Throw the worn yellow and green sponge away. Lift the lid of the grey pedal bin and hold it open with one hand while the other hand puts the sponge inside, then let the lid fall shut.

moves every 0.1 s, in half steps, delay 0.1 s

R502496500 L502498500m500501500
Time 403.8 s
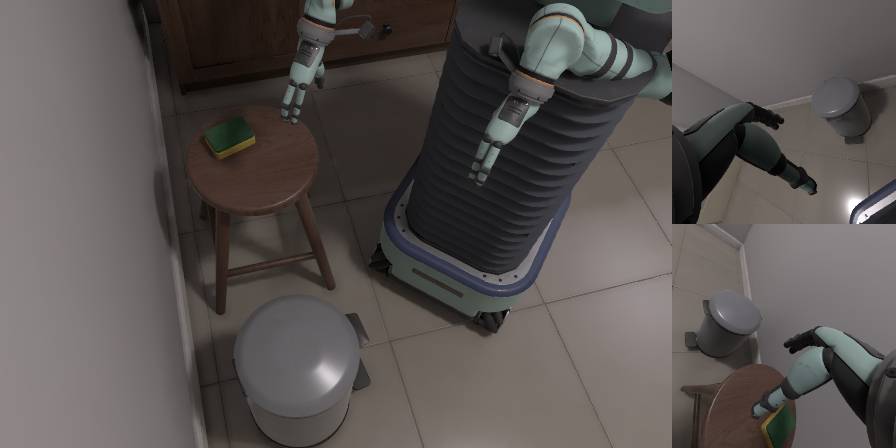C560 R493700429500600500450500413081t513490603i518589604m503590605e517638519 L568683387500600500550500587081t513510603i518411604m503411605e647668419

R499498496498496501500t500503501i500498501m500499500 L495502503505506503500t500494501i500506501m500506500
R497502489493492502500t500507502i500495501m500497500 L486510507516516512500t500489501i500511501m500512500
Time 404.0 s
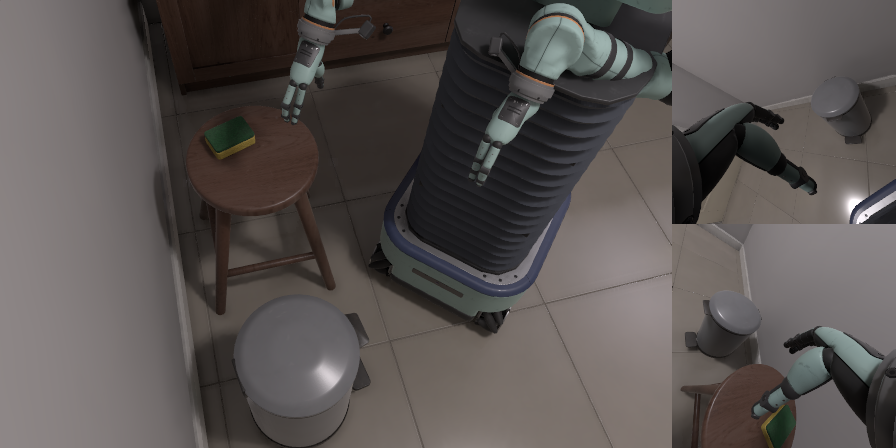C560 R493700428500600500451500413081t513490603i518589604m503590605e517638519 L567684388500600501550500586081t513510603i518411604m503411605e647668419

R496504483491488504500t500503501i500498501m500499500 L480514507522522518500t500488501i500513501m500512500
R494504480490484506500t500499500i500501500m500499500 L475516508526524519500t500488500i500511500m500512500e517506455
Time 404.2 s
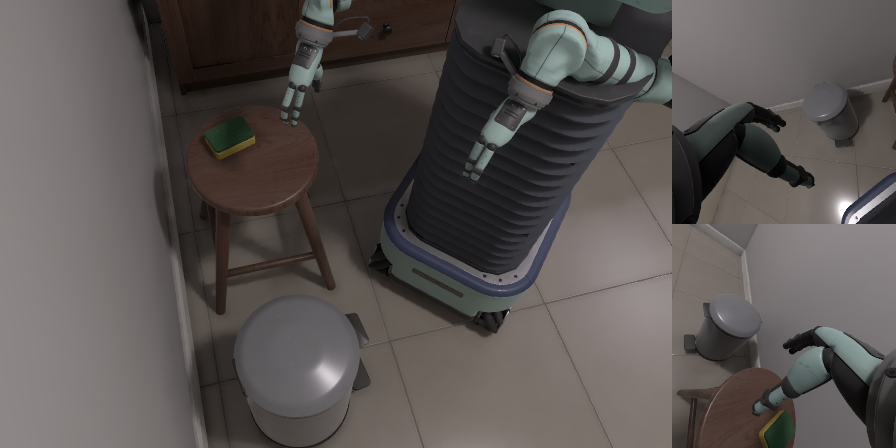C560 R493701427499600497454497411080t513494604i518585605m503588605e516638519 L565685389495600508557496582070t513502605i518420606m503419605e648668417

R492504482490482506500 L477516511528524519500t500489500i500511500m500512500e519506430
R492502484488482505500 L479514511530522520500t500488500i500510500m500512500e522504409
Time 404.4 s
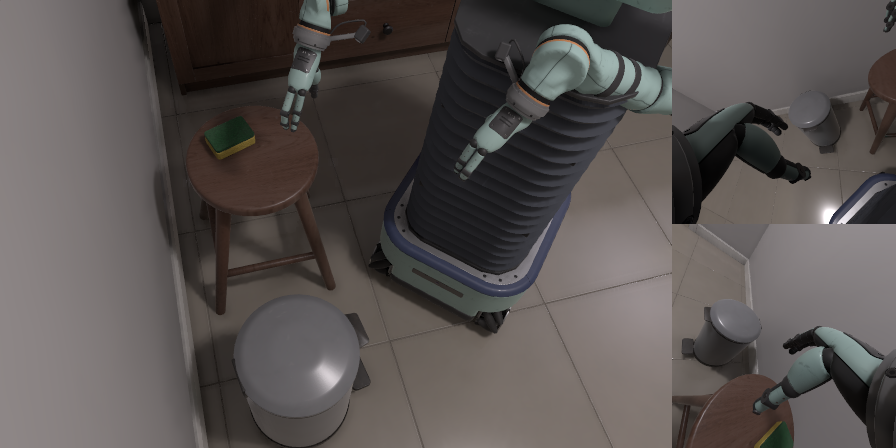C560 R492701424497600493460493409081t513493604i518587605m503588605e514637518 L562687390490598519564492576057t513496605i518427606m504426605e650669412

R491502486488482505500 L481514510531520518500t500488500i500511500m500511500e522498400
R491502487490480506500 L481514510531518516500t500495500i500502500m500501500e515492419
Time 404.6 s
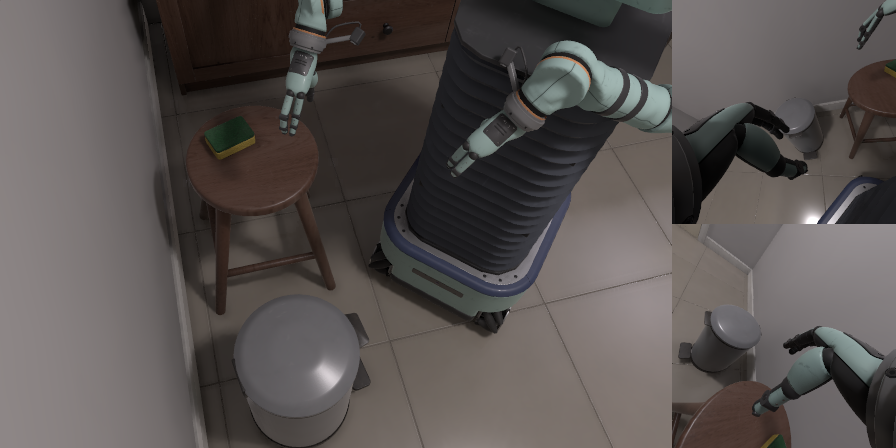C560 R491702423496599489467488407081t513492604i518587605m503588605e511636517 L559689392485594530571489570043t513489605i518433606m504434605e653669403

R490502489492480506500 L481512510533516516500t501485497i500509498m500505499e512492443
R492502492493482504500 L483512512533516516500t500498500i500503500m500503500
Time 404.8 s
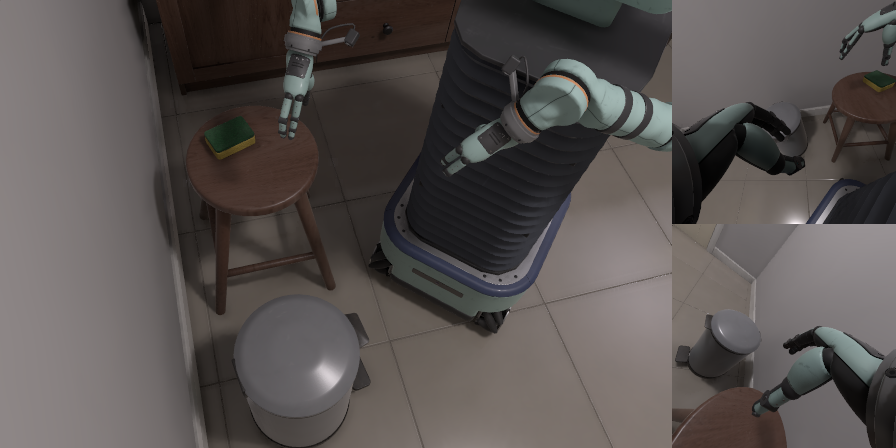C560 R489703421494599485474484405081t513491604i518587605m503588605e507634517 L557691393482589542576485563036t513484605i518436606m504436605e654669394

R491502494493480504500 L485512511535514517500t500495499i500506499m500504499
R491500494493480504500 L484510508537512517500t501487497i500510498m500506499e505488452
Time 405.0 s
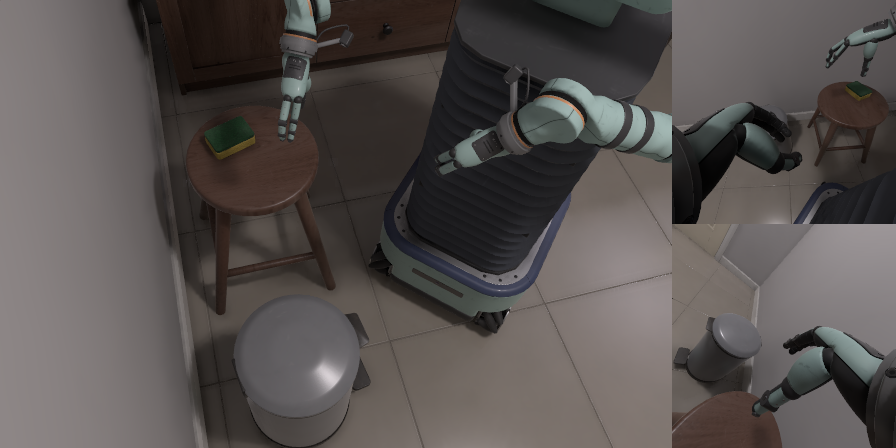C560 R488703420494598482481481404081t513491604i518587605m503588605e504632515 L555692395480582554580482557027t513479604i518440605m504439605e655668389

R490500498495482505500 L484512506537510515500t500503500i500499500m500500501e501488453
R490500500495482505500 L484512506540508514500t499506501i500495501m500499501
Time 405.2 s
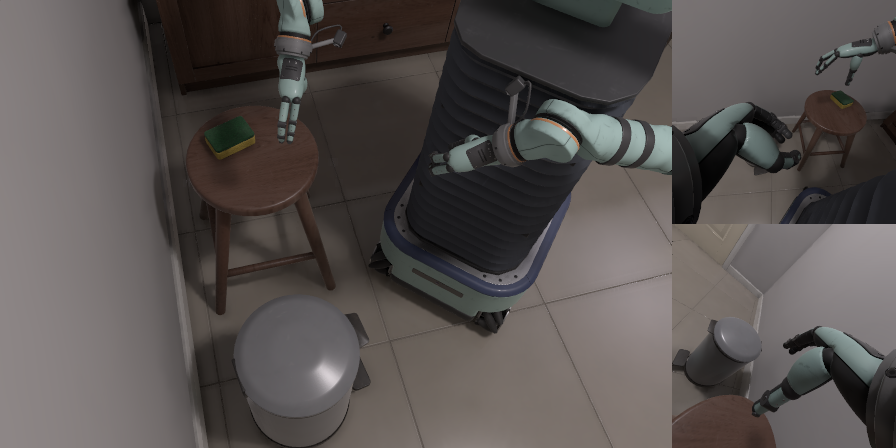C560 R487704419494598479489478403081t513491604i518587605m503588605e499629514 L553693396478572566584479550017t514473603i518446604m504442604e656667384

R487500503497480503500 L485510505540504514500t499509502
R487500503497480503500 L487508501536502511500m500499500
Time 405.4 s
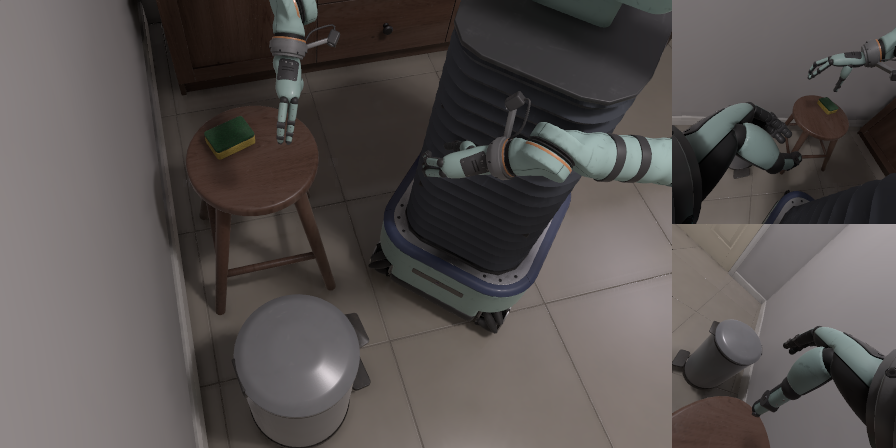C560 R486704419493597477496477403081t513491604i518587605m503588605e495626512 L551694397477560577586476545027t513479604i518441605m504440605e655666380

R486498505497480503500 L490506500533500508500
R484498506499482504500 L490506498527498507500
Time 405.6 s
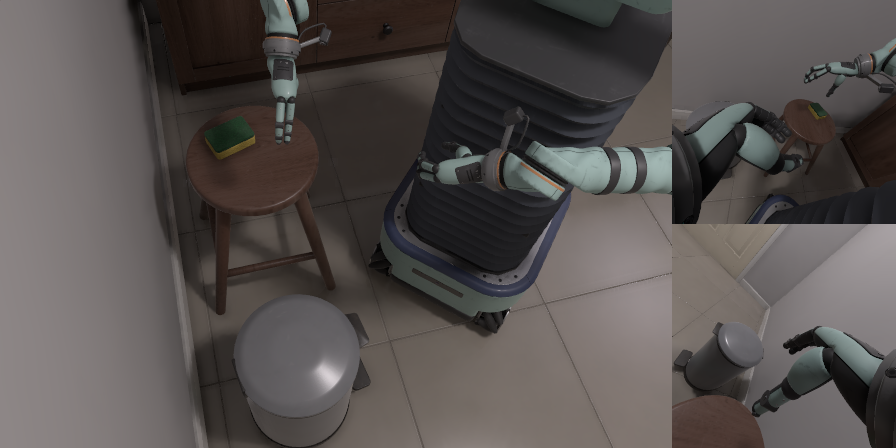C560 R484705419494597475504476403081t513491604i518587605m503588605e490622509 L549695397476549584587473541030t513482605i518439605m504440605e654665378

R484498508499482504500 L490506498525496506500
R483496510500482502500 L492506498526494504500
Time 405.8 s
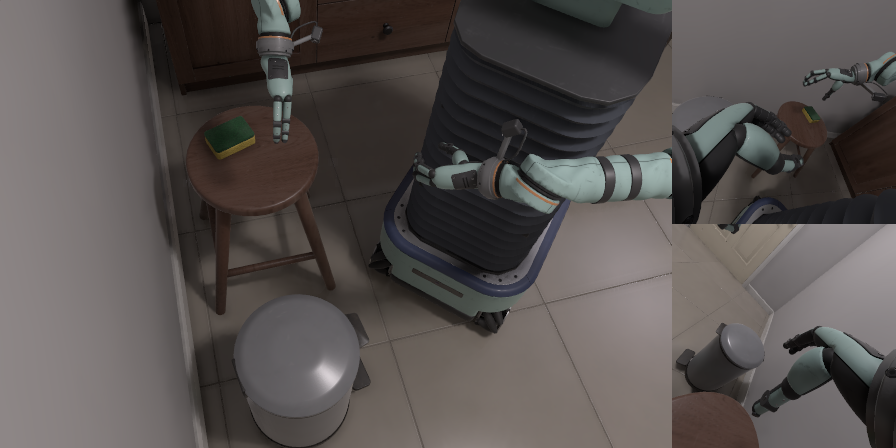C560 R482705420494597475511475404081t513491604i518587605m503588605e486618506 L548696397474539588588471539030t513482605i518439605m504440605e653665378

R482496514501482502500 L491506496530494505500
R480494514501482502500 L487508493534492504500
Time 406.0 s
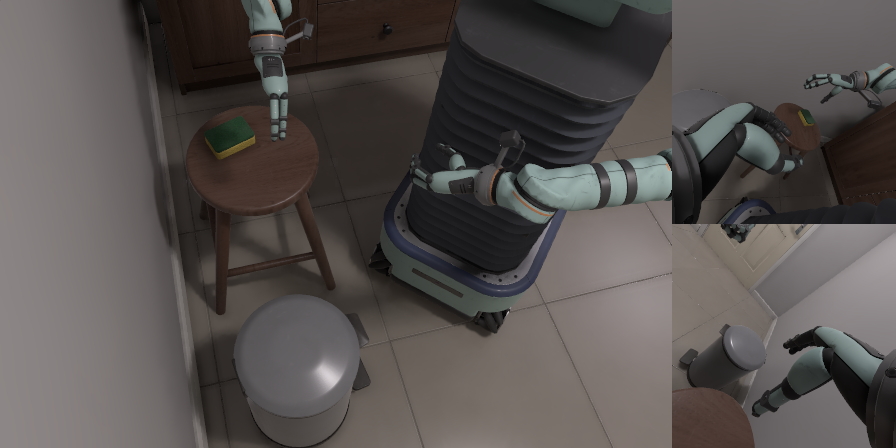C560 R480705421495596474518475405081t513491604i518587605m503588605e482614503 L546696397471529591587469538030t513482605i518439605m504440605e652666378

R480494516503482503500 L483514486543484502500
R477492519503484503500 L477518478551474500500
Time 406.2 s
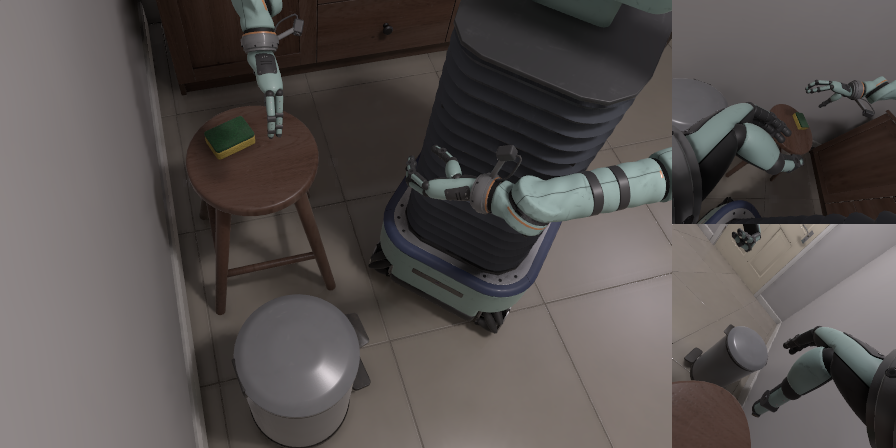C560 R477704423496597475527477406081t513491604i518587605m503588605e478608498 L544697395466511593585463536030t513482605i518439605m504440605e648667381

R474490521505484503500 L474524471556464497500
R474490523506482501500 L473530465557458493500
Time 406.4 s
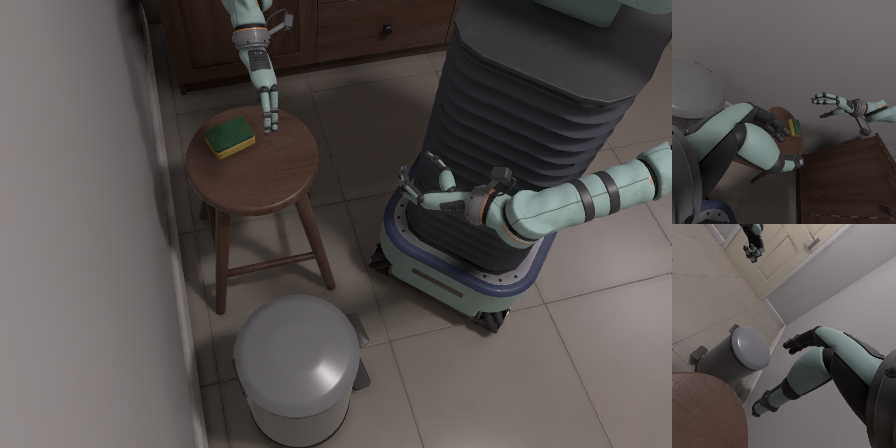C560 R474704425496597475531478408081t513491604i518587605m503588605e477607497 L541699393457497590582456537030t513482605i518439605m504440605e646667383

R471488526506482501500 L473536457554450488500
R471486528508484502500 L474540453550446481500
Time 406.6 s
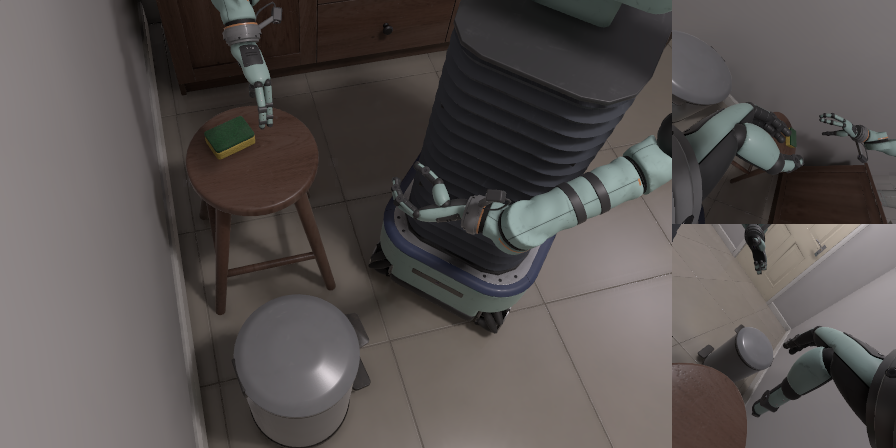C560 R471703428497597477537480409081t513491604i518587605m503588605e475604494 L537702388443480579574445539030t513482605i518439605m504439605e642668388

R470484530510486502500 L479542452544442478500
R468484529510486500500 L485544449537440474500
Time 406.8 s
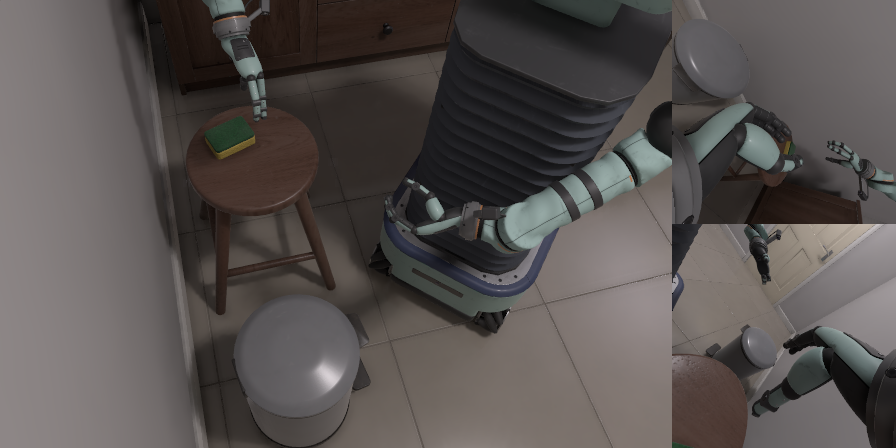C560 R468702431498598480543483411081t513491604i518587605m503588605e474601492 L534707382426472561561433542030t513482605i518439605m504439605e639669392

R468482529510488500500 L489540452531444473500e494500517
R470480530510490500500 L492536457525448475500e496500499
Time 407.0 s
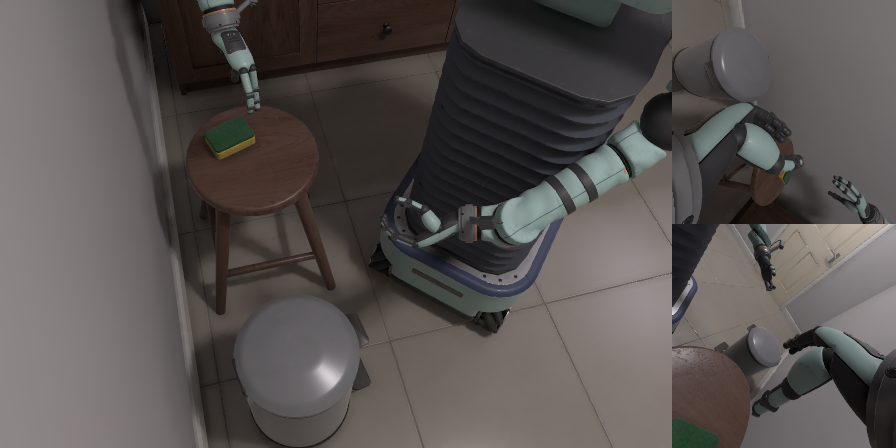C560 R463700435499599485548487413081t513491604i518587605m503588605e473597490 L532713374410474535540419543030t513482605i518439605m504439605e638669397

R470478532510490500500 L495534460520454476500e496498483
R470478530510490500500 L498532465518458476500
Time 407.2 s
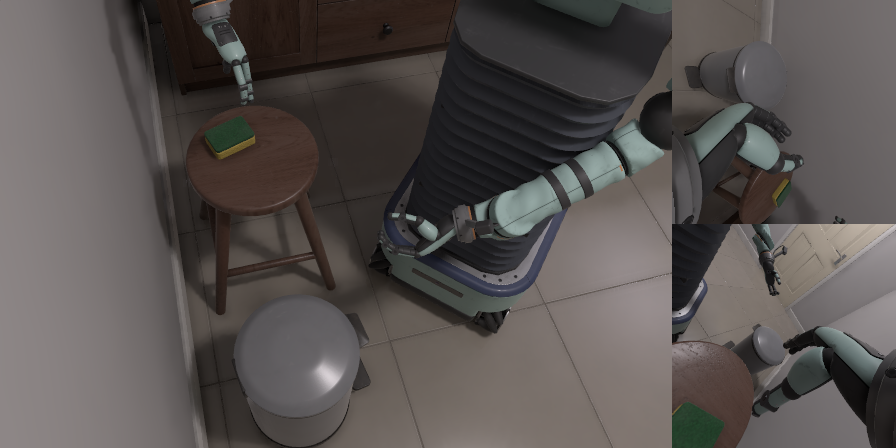C560 R460698438499599487551490414081t513491604i518587605m503588605e472596490 L531717371404479520528414543030t513482605i518439605m504439605e638669396

R472478530510492500500 L500526467514460477500e492490430
R475476529510494500500 L504526468512460476500e482486428
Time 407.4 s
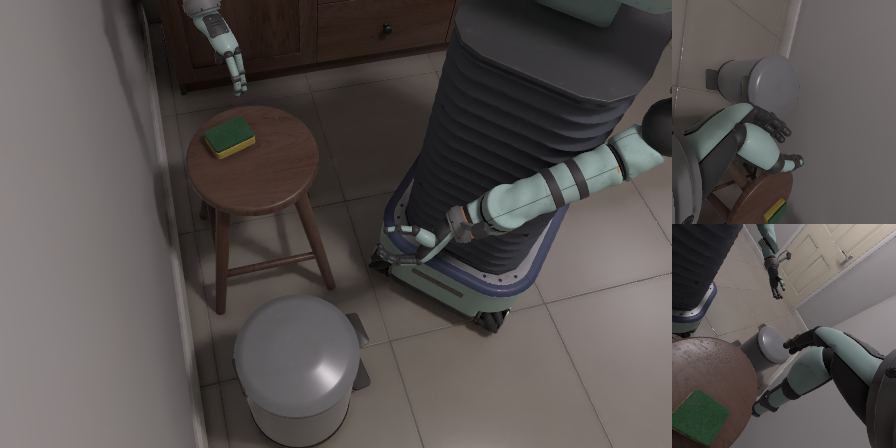C560 R457696441500600491554493416081t513491604i518587605m503588605e472594489 L530720366401487504514410540030t513482605i518439605m504439605e637668393

R479478526510496500500 L508530465512458474500e470486454
R483480521508498500500 L510532465513456472500
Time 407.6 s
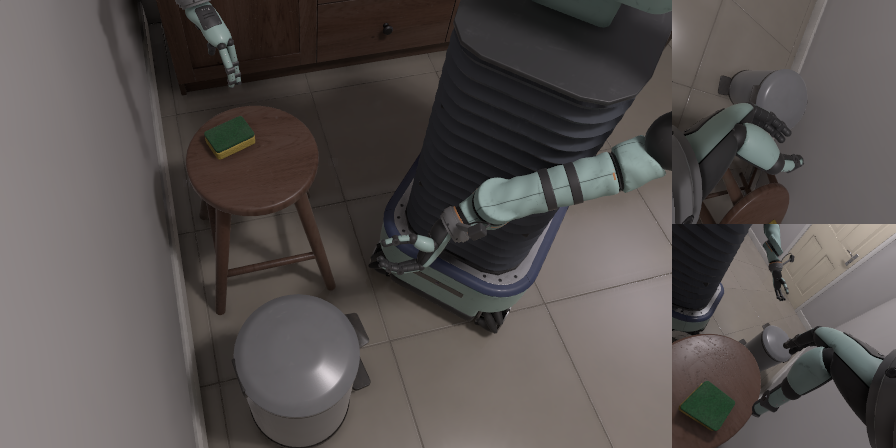C560 R454694445500600495555496417081t513491604i518587605m503588605e472592489 L531724362401496489500407538030t513482605i518439605m504439605e636667385

R486484517506498499500 L511528472513460472500
R490486514504498499500 L509522478510466476500
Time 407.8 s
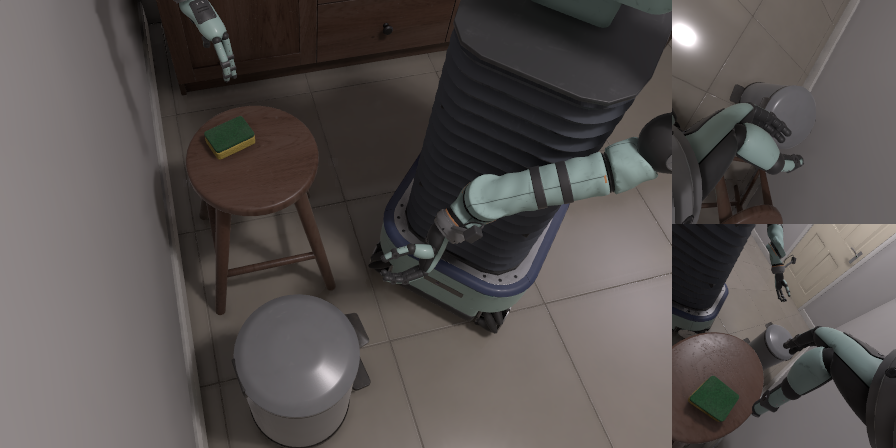C560 R452692447500600498556499417081t513491604i518587605m503588605e472590489 L532729357405509470481406530030t513482605i518439605m504439605e630665383

R496490509 L506514485508476483500
R499494504502500500500 L504504493504488493500
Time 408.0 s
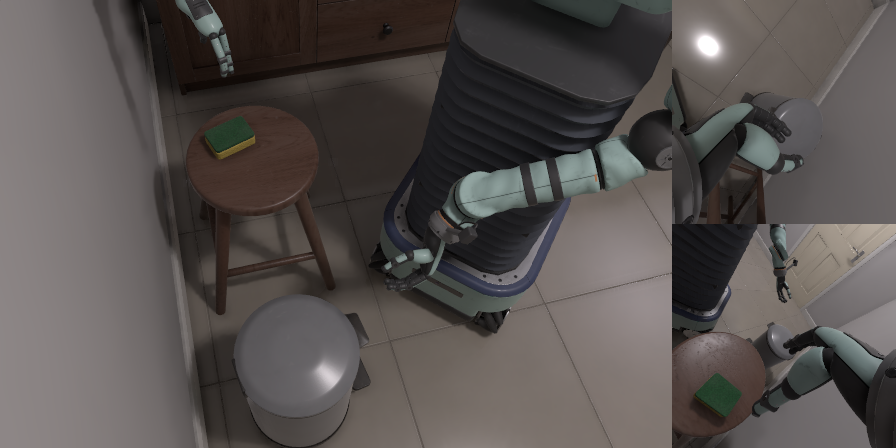C560 R451692448501600499557499418081t513491604i518587605m503588605e472590489 L533731355409515463474407526030t513482605i518439605m504439605e628665384

hold
hold
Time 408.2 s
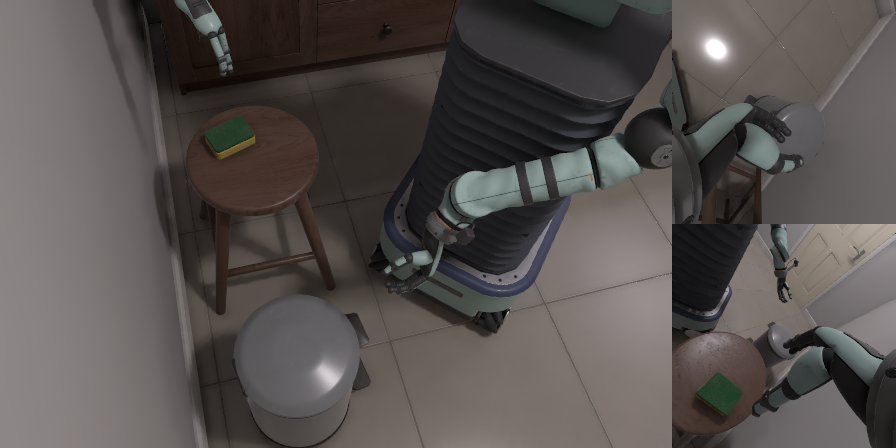C560 R451691448500600500557500418081t513491604i518587605m503588605e472590489 L533732355410518460471407524030t513482605i518439605m504439605e626665384

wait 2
L502496500
R504494501 L502494500
hold
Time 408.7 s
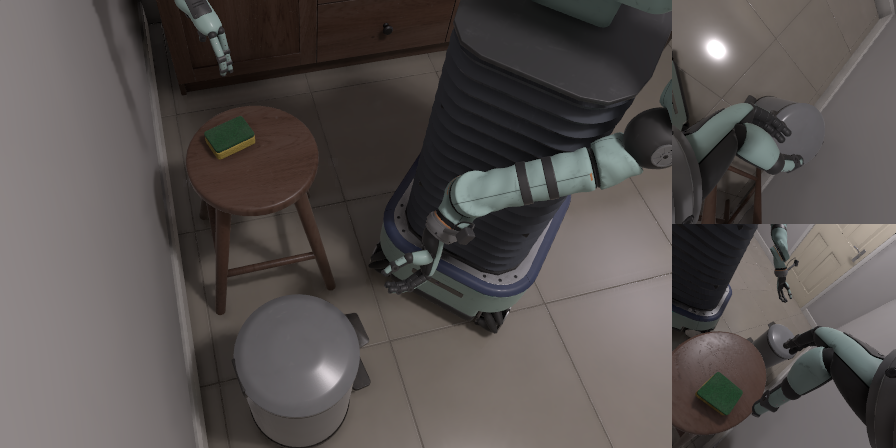C560 R451691448500600500557500418081t513491604i518587605m503588605e472589489 L533731355410518460471407524030t513482605i518439605m504439605e627665384

R504494501
hold
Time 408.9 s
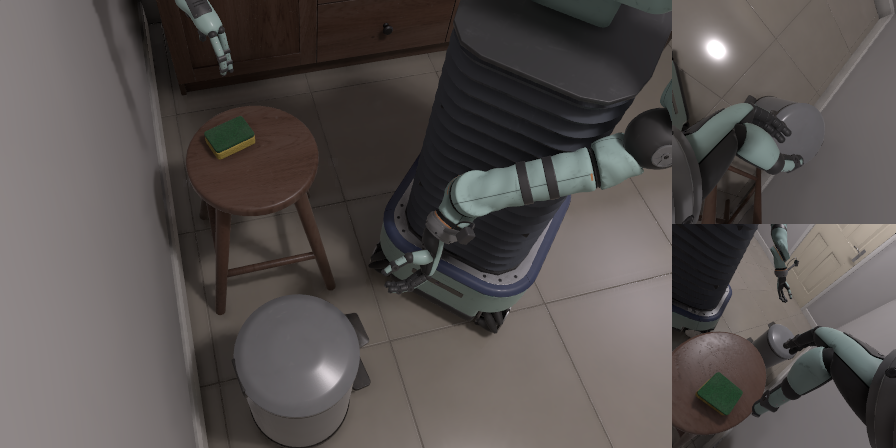C560 R451691448500600500557500418081t513491604i518587605m503588605e472589489 L533731355410518460471407524030t513482605i518439605m504439605e627665384

hold
R502498500
R502506500e499510498 L502506500e499506496
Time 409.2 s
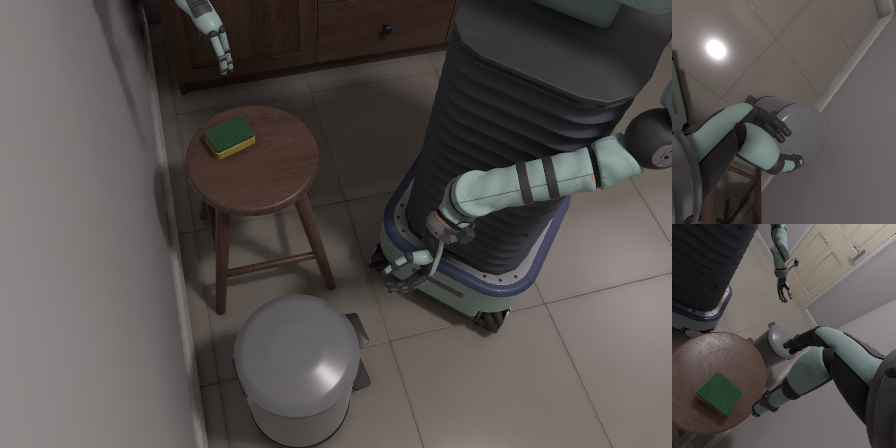C560 R451691449500600500557500418081t513491604i518587605m503588605e472589489 L533731355410518460471407524030t513482605i518439605m504439605e627665384

R502516500e497520495 L503518503e499522494
R502528500e496530493 L503532503e504540493
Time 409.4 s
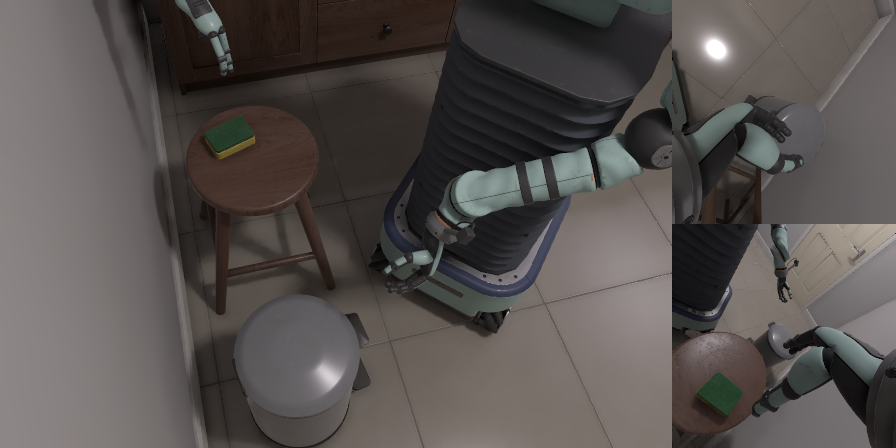C560 R451692449500600500557500418081t513491604i518587605m503588605e472590489 L533732355410517460471407524030t513482605i518439605m504439605e626665384

R502538500e494538490 L502540500e504552493
R504548501502500500500e494548490 L502548500502500500500e501556494
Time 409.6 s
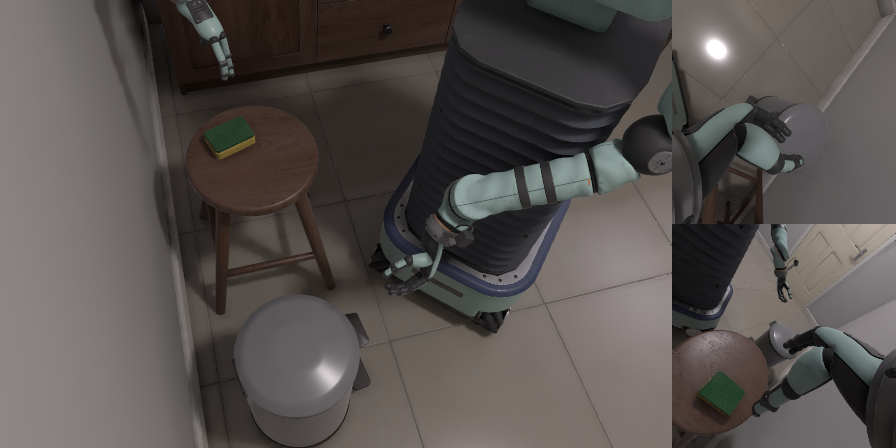C560 R451695449500600500557500418081t513491604i518587605m503588605e472593488 L534736355410518460471407524030t513482605i518439605m504439605e627669383

R502548500e493548488 L502550500e499554494
R501542502500500500500e493542486 L501542502500500500500e502554492
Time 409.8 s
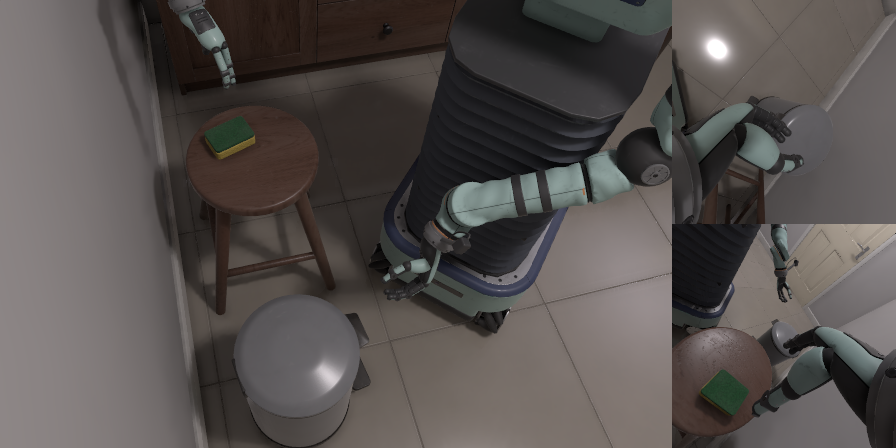C560 R451701449500600501557501418081t513491604i518587605m503588605e471598487 L534742355410518460471407523030t513482605i518439605m504439605e627675382

R502536500e493538486 L501538502e504554491
R504536501e494536484 L502536500e504554491
